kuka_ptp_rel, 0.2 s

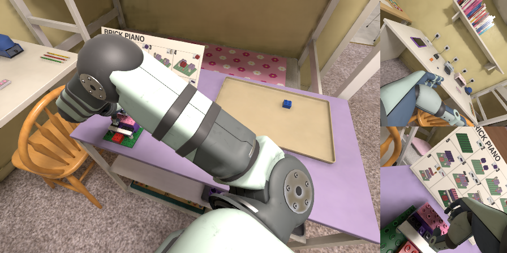R joints 125 -13 12 83 45 -27 57, 581 -200 72, 1 0 -100, 42 -91 0, 24, tips 14 14 91, 13 65 92, 6 36 61, -9 34 55. L joints 150 39 -21 142 -67 50 17, 501 261 256, 78 -62 9, -61 -73 31, 81, tips 13 10 103, 18 -89 104, 3 -89 105, -11 -90 102. Torso joints 624. Base. Head -47 53. Camera 105 -53 588, 40 -44 -80, -74 -68 0

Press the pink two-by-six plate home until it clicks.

R: PTP_REL {A1 0.16, A2 0.03, A3 -0.04, A4 0.27, A5 -0.35, A6 0.39, A7 -0.48}
R: GRIP(23.2)
R: SET_thumb({thumb_x 0.5, thumb_y 1.6, thumb_z 0.0})
R: SET_index({index_x 0.1, index_y -1.1, index_z 0.0})
L: PTP_REL {A1 -0.04, A2 -0.01, A3 -0.01, A4 -0.08, A5 0.04, A6 -0.03, A7 0.11}
